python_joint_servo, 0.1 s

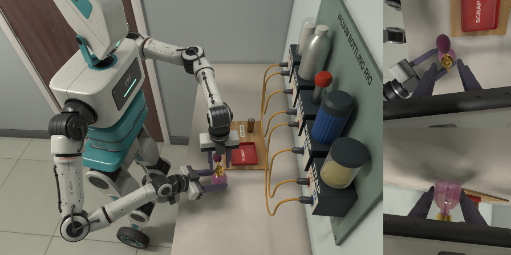R joints 14 46 -44 114 -150 29 -165, 504 -97 30, 67 57 -47, -65 76 0, 60. L joints 94 -12 -96 51 97 -87 -7, 503 -99 133, 0 0 -100, 94 34 0, 50. Torso joints 380. Base. Camera 641 -683 1012, -25 62 -74, 95 29 -8
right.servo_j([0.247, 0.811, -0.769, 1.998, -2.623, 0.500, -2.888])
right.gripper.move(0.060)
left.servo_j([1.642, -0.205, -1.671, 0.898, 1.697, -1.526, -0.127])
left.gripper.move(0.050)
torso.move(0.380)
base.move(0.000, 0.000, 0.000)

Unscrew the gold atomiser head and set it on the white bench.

right.servo_j([0.247, 0.811, -0.769, 1.998, -2.625, 0.499, -2.889])
right.gripper.move(0.046)
left.servo_j([1.592, -0.208, -1.708, 0.895, 1.677, -1.476, -0.191])
